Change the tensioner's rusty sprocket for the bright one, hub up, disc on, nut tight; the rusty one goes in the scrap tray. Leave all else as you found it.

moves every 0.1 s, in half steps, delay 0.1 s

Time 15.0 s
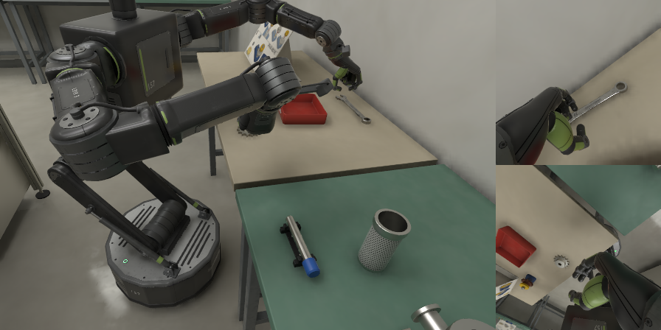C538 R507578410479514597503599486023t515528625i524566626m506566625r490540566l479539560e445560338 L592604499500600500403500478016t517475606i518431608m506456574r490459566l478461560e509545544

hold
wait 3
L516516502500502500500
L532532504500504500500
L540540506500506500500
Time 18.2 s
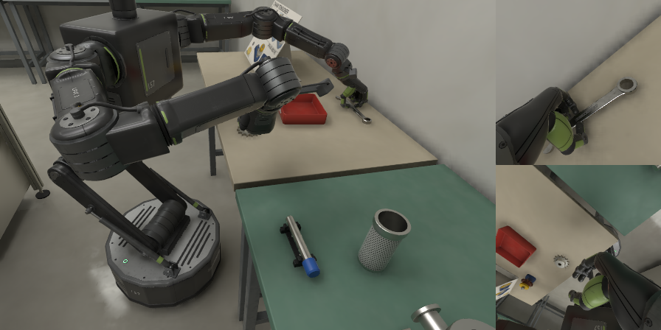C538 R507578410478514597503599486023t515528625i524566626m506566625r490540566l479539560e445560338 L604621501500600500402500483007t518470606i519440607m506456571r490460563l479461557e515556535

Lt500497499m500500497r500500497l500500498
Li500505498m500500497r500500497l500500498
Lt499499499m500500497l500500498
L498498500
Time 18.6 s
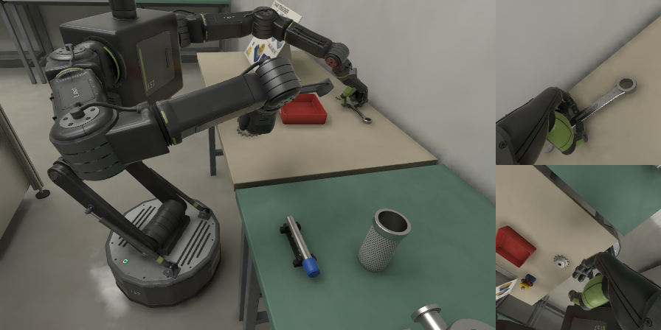C538 R507578410478514597503599486023t515528625i524566626m506566625r490540566l479539560e445560338 L604621501500600500402500483006t518469606i518439608m506456567r490460559l479461554e515556535

L498492500i501505498m500499498r500499499l500499499
L498484500
L498476500
L498472500
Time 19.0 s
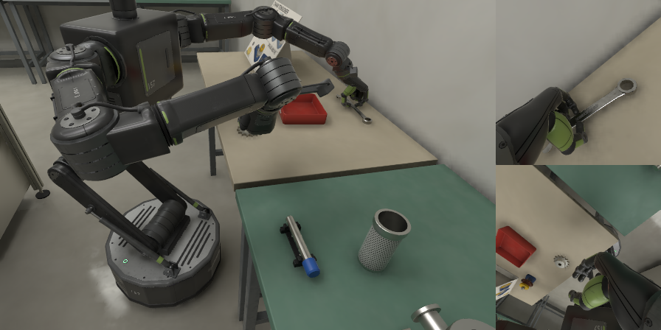C538 R507578410478514597503599486023t515528625i524566626m506566625r490540566l479539560e445560338 L604619501500600500402500483007t517469606i518439608m506455565r490459558l479460553e514555535

L496456500
L496436500
L498426500
L498428500500502500500
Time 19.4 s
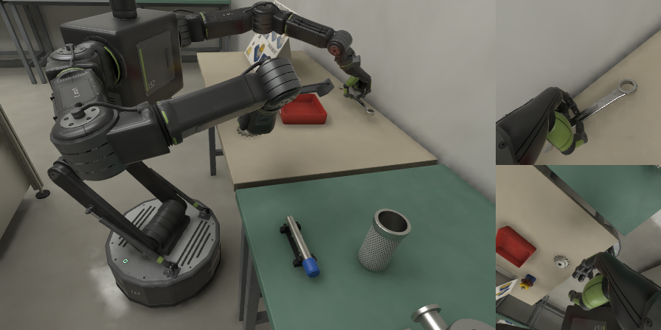C538 R507578410478514597503599486023t515528625i524566626m506566625r490540566l479539560e445560338 L604608501500600500402500483007t517469606i518439608m506455565r490459558l479460553e514551536

L498428500e498468492
L494428498
L486430490
L474438482498506502500
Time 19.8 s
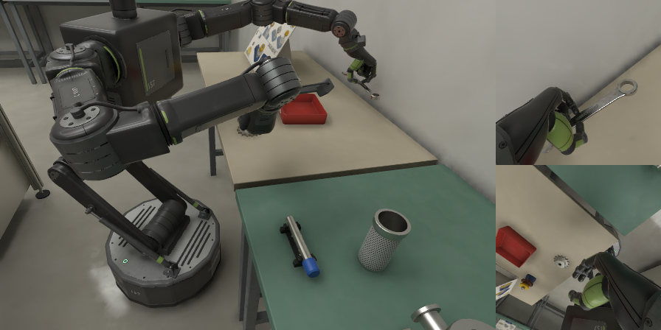C538 R507578410478514597503599486023t515528625i524566626m506566625r490540566l479539560e445560338 L603593500500600500401500483007t517469606i518439608m506455565r490459558l479460553e512544536

L464450474498518504500
L454466468498530504500
L442478458496538504500
L434488452494540506500e486494530
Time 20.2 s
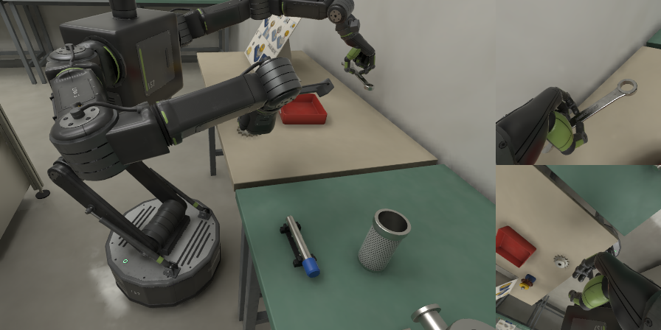C538 R507578410478514597503599486023t515528625i524566626m506566625r490540566l479539560e445560338 L594586493497600499400497503007t517469606i518439608m506455565r490459558l479460553e510541541

L432494450494538506500
L432494450496538506500
L432496450496538506500
L432498450496538506500
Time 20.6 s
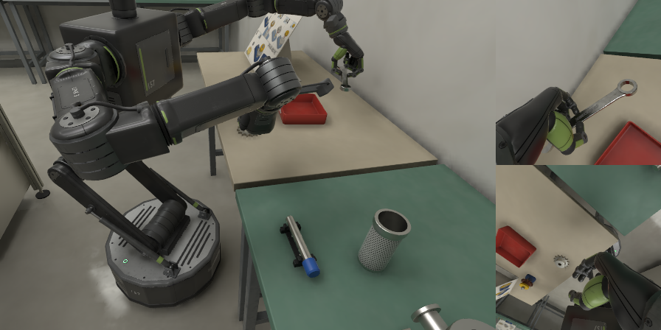C538 R507578410478514597503599486023t515528625i524566626m506566625r490540566l479539560e445560338 L580585482492600497405494531007t517469606i518439608m506455565r490459558l479460553e507541547

L432496450494538508500
L432494448494538508500e498500502
L432496450496538506500
L432496448496538506500
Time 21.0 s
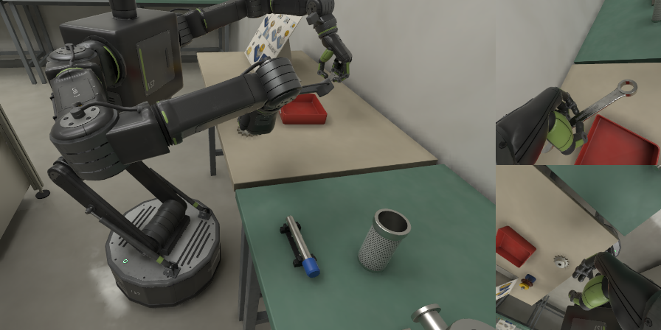C538 R507578410478514597503599486023t515528625i524566626m506566625r490540566l479539560e445560338 L565585471487599497418491557007t517469606i518439608m506455565r490459558l479460553e507542548

L432496448494538506500
L432496450494538506500
L432496450496538506500
L430494448496538506500e510500480
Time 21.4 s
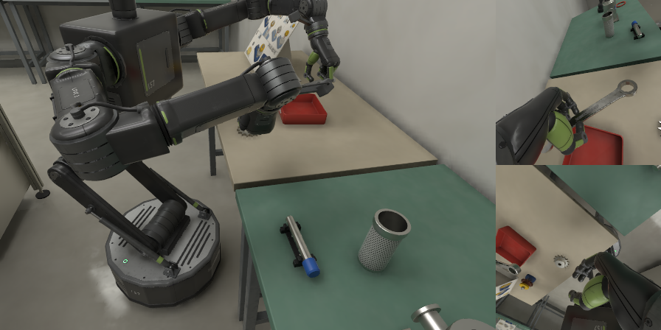C538 R507578410478514597503599486023t515528625i524566626m506566625r490540566l479539560e445560338 L551585460482598498438490578007t517469606i518439608m506455565r490459558l479460553e508544546

L432496448496538506500e512502476
L432496448494538506500e514506472
L432496450494538508500e516510468
L434494450496538506500e516506464
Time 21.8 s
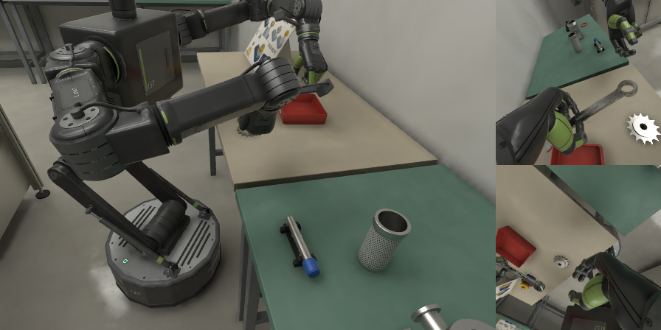C538 R507578410478514597503599486023t515528625i524566626m506566625r490540566l479539560e445560338 L536585448477597501463490592007t517469606i518439608m506455565r490459558l479460553e511544540

L442496458496532504500e514506466
L454496466496524504500e510506474
L474498484498514504500
L492496496
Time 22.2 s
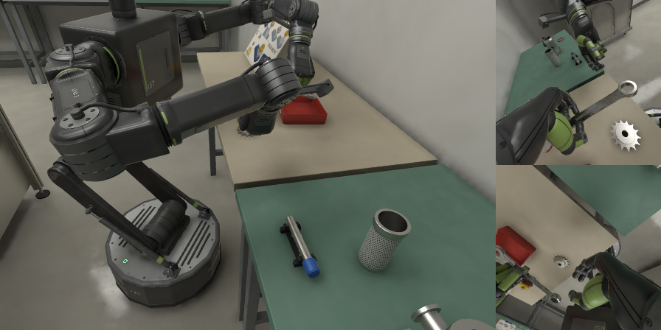C538 R507578410478514597503599486023t515528625i524566626m506566625r490540566l479539560e445560338 L527585441475597504481491598007t517469606i518439608m506455565r490459558l479460553e513545535

hold
hold
L498498502
hold
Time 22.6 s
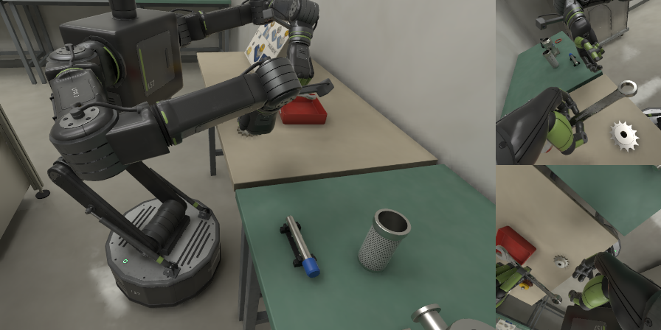C538 R507578410478514597503599486023t515528625i524566626m506566625r490540566l479539560e445560338 L527585441474597504481491598007t517469606i518439608m506455565r490459558l479460553e513545535

B498502500
B493508499
B487517499
B479527498
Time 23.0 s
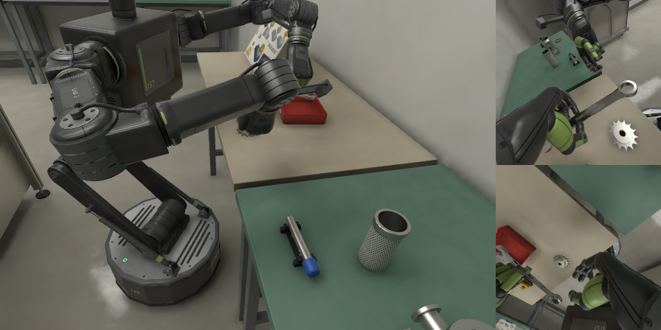C538 R505578412479513597503599487023t515528625i524566626m506566625r490540566l479539560e443560342 L525585444474596504481491598007t517469606i518439608m506455565r490459558l479460553e511545539

B473535498
B467542497
B463547497
B461549496
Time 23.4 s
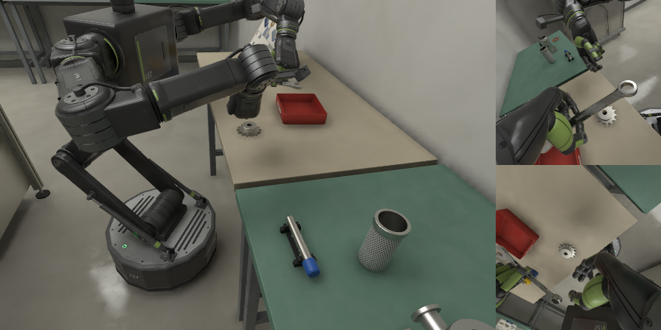C538 R497578434479514597503599486023t515528625i524566626m506566625r490540566l479539560e435560362 L517585465474597504482491598007t517469606i518439608m506455565r490459558l479460553e504545559

B459551496
B459551497
B461550497
B464547497
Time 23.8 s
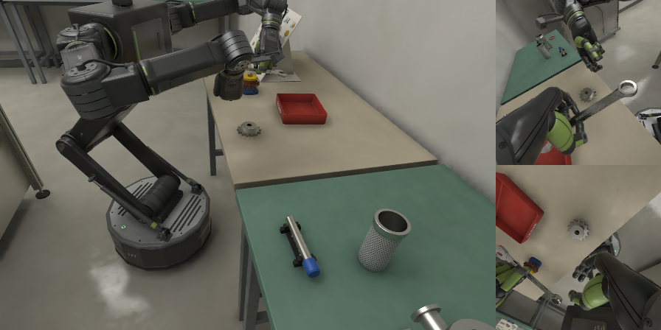C538 R486578459480514597503599486023t515528625i524566626m506566625r490540566l479539560e424560388 L507585490474597504483491598007t517469606i518439608m506455565r490459558l479460553e496545583

B468542497
B473534498
B478527498
B485518498
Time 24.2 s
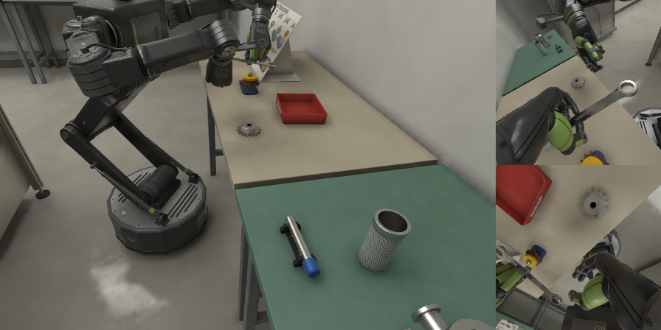C538 R480578477481514597503599486023t515528625i524566626m506566625r490540566l479539560e417560406 L501585508474597504484492598007t517469606i518439608m506455565r490459558l479460553e490546601

B493509499
hold
hold
hold
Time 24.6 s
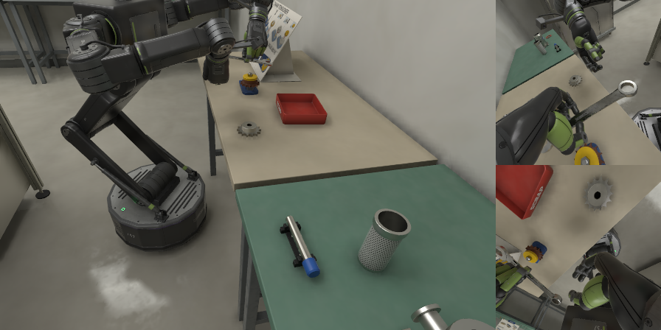C538 R479578479481514597502599486023t515528625i524566626m506566625r490540566l479539560e415560409 L500585510474597504484491598007t517469606i518439608m506455565r490459558l479460553e489545603

hold
hold
Lt499499499i501506497r499499500l500499500
hold
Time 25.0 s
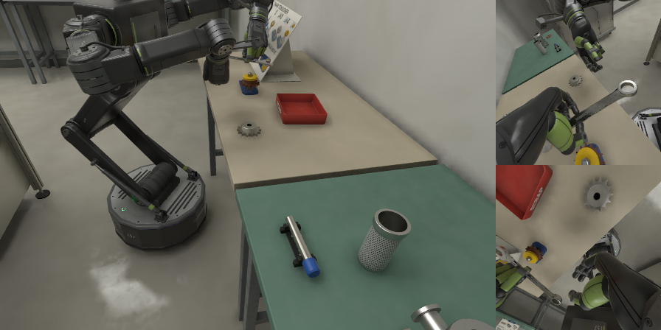C538 R479578479481514597503599486023t515528625i524566626m506566625r490540566l479539560e415560409 L500585510474597504484491598007t517469607i518440608m506455565r490459558l479460553e489545604

hold
hold
Lt500497498r500499499
hold
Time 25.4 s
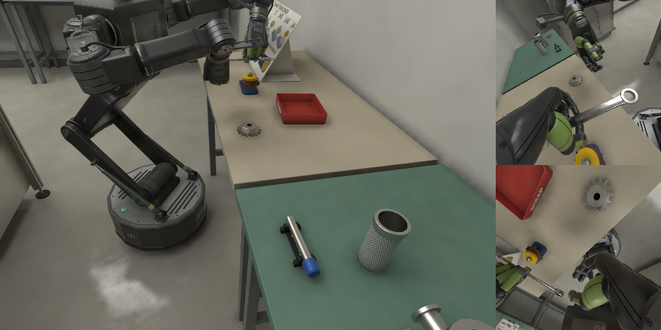C538 R479578479481514597503599486023t515528625i524566626m506566625r490540566l479539560e415560409 L500585510474597504484491598007t516470607i518441607m506455565r490458558l478459553e489545604

Lm500500498r500499498l500500499
hold
hold
R510498522498500498500
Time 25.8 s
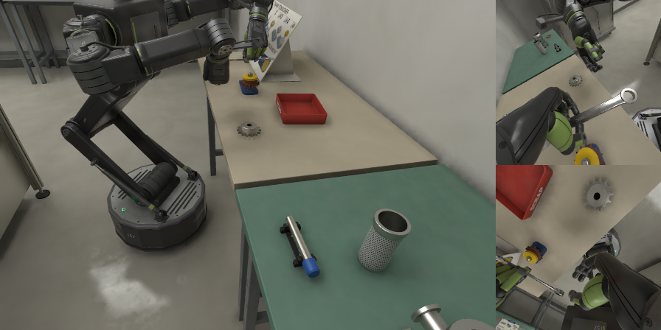C538 R479578479481514597503599486023t515528625i524566626m506566625r490540566l479539560e415560409 L500585510474597504484491598007t516470608i518441607m506455563r490457557l478459552e489545604

R524500542496502498500
R530500552494502498500
R530500548494502498500
R528500548494502496500
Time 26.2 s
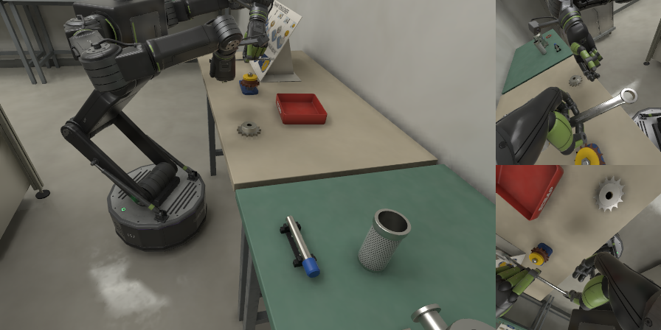C538 R485578488482518597504598483023t515528625i524566626m506566625r490540566l479539560e423559413 L500585510474597504484491598007t516470608i518441607m506455563r490457556l478459552e489545604

R528502550496504496500
R528502550496504498500 Lt501497497i501503499l500499499
R526502548494502498500
R516502542496502498500
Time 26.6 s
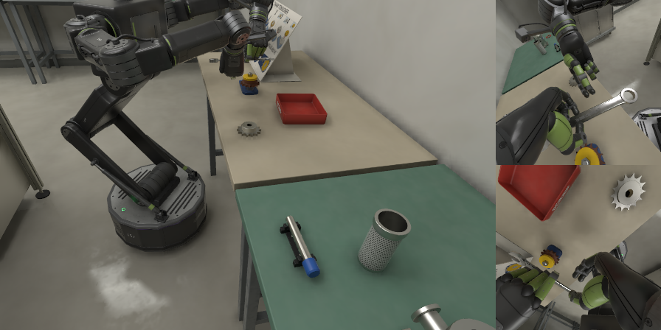C538 R491579499484522596505598479023t515528625i524566626m506566625r490540566l479539560e431558420 L500585510474597504484491598007t517469607i519441607m506455563r490457556l478458551e489545604

R506502536
R500504530e512492512
R496504528e510494510
R494502528
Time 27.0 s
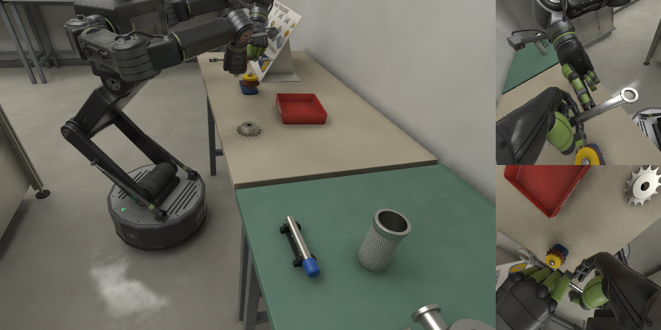C538 R492581506485522596506597478023t515528625i524566626m506566625r490540566l479539560e434557422 L500585510474597504484491598007t517469607i519441607m506455563r490457556l478458551e489545604

R494504526
R494502516
hold
hold
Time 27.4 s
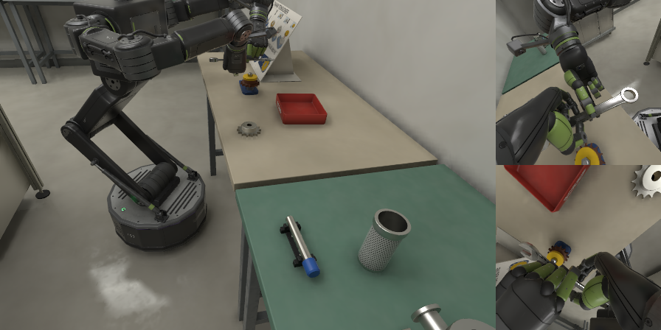C538 R492581509485522596506597478023t515528625i524566626m506566625r490540566l479539560e435557423 L500585510474597504484491598007t517469607i519441607m506455563r490457556l478458551e489545604

Rt500506500i500494500m500495500
hold
Rt500506500i500493500m500494500
Rt500505500i500493500m500494500
Rt500505500i500493500m500494500
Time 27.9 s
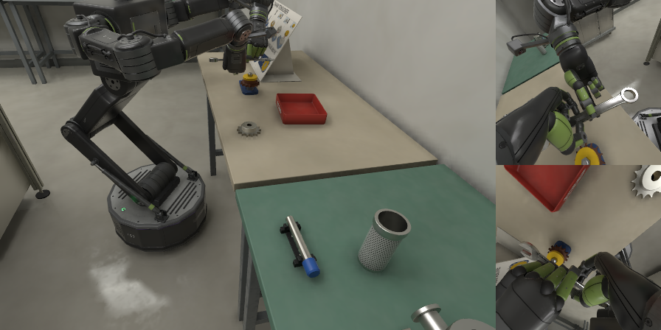C538 R492581509485522596506598479011t515534625i524559626m506560626r490540566l479539560e435557423 L500585510474597504484491598007t517469607i519441607m506455563r490457556l478458551e489545604

Rt500505500i500496500m500494500
Rt500505500i500499499m500494500
Rt500502499i499495498m500499499 Lt501496496i500503499
Rt500507497i499493498m500498498r500500499l500500499
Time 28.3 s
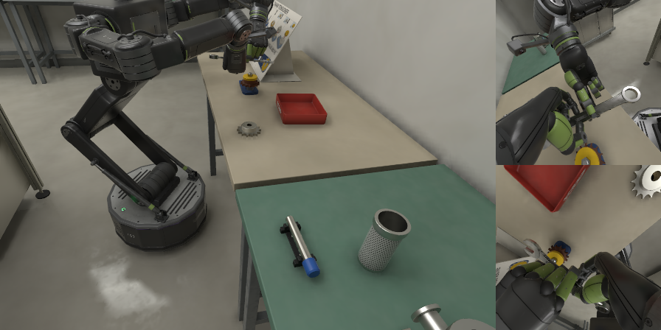C538 R492581509485522596506598479003t515537625i524556626m507554626r490540566l479539560e435557423 L500585510474597504484491598006t517469607i519441607m506455563r490457556l478458551e489545604

Rt501512495i498491497m499496497r500500497l500500497
Rt501514495i498490497m499495497l501500497
Rr500500497
Rr500500497l501501498
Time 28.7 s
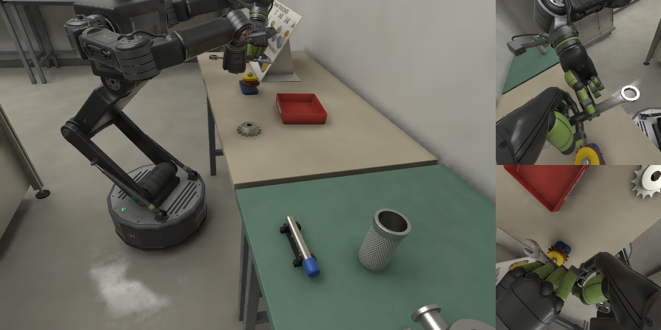C538 R492581509485522596506597478001t515538624i524555626m506554625r490540563l479539557e435557423 L500585510474597504484491598006t517468607i518439608m506455563r490457556l478458551e489545604

Rl501500498
Rr500500497l500500498
Rr500500497l500500498 Lt500498499i500503499
Lt500499500i500501500
Rr500501497l500501498 Lt500501500i500499500
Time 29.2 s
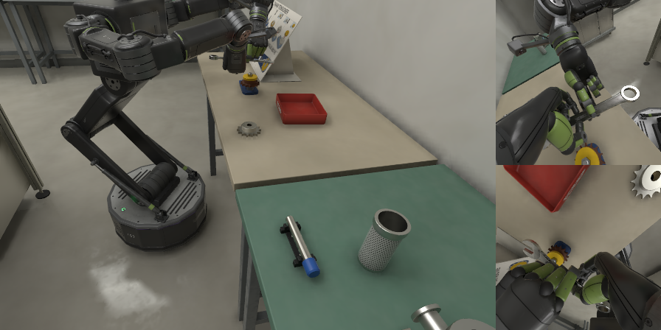C538 R492581509485522596506598478001t515538624i524555626m506554625r491540559l479540554e435557423 L500585510474597504484491598007t517469607i518439608m506455563r490457556l478458551e489545604

Lt500503500i500497500
Lt500505500i500495500
Rr499501499l500501499 Lt500509500i499491499m500501505r500501502l501502502
Lt500506500m500502507r500502506l500501503
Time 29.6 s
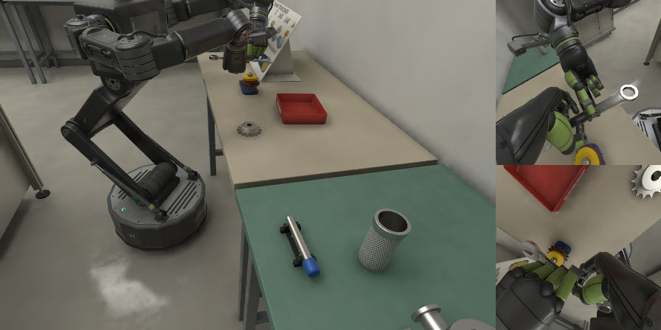C538 R491581509485522596506598479001t515538624i524555626m506554625r491541557l479541552e435557423 L500585510474597504484491598013t517473607i518435608m506455563r490457556l478458551e489545604

Lt500502499m500502508r500501504l500501504
Ri497490496r500502499 L498494500m500500506r500501503l500501503
L498472502m500499504r500500502l501502504
L498450508500498500500t499505500i499494500
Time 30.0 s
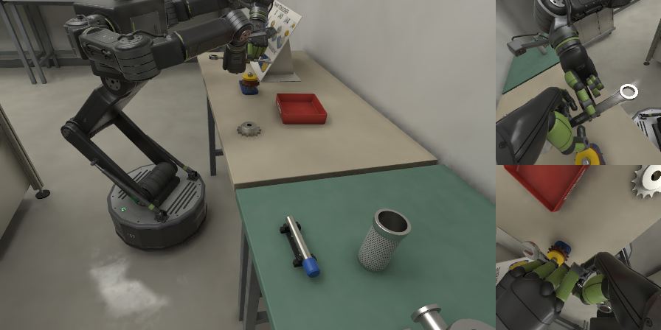C538 R492581509485522596506598479001t515538624i524555626m506554625r490543556l478542551e435557423 L500584510474597504484491598019t517477606i517429607m506457572r490459561l478460555e489545604

L500450530500490496500t498509502i498491502r500500502l501501503
L504464556502478492500m500500501r500500502
L506482580504470490500r500500502e466486576
R496498504500500498500m500496499l500500499 L507496592504466490500r500500502e458494586
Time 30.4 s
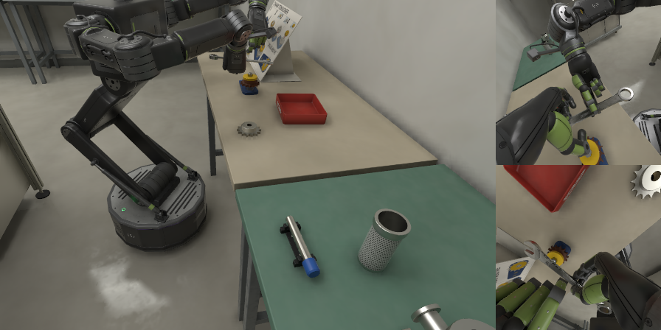C538 R491581509485522596506598479001t515538624i523555626m506554624r490543556l478542551e435557423 L501575518478597502473492596031t515485608i515421609m506456574r490459564l479461559e484541614

R480502512502502496500 L509502598504462490500e452502588
R458506520506506496500 L509502598504462490500e450510582
R436510528510510494500 L507500596504464490500e448514576
R424514534512512492500 L507500596504464490500e446518570
